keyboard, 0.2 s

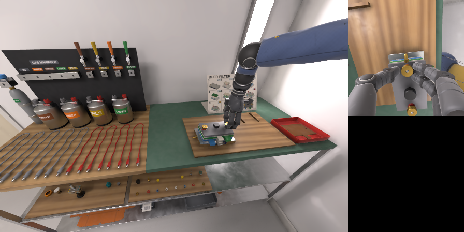R 305 424 512, -1 100 0, -4 0 -100, 30, tips 0 -27 177, 15 26 178, -15 25 178. Base. Camera 540, 0 59 81, 100 0 0

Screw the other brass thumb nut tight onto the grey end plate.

> f1 e1 x13 thumb 0 5 -1 index 0 -6 -1 middle 0 -5 -1
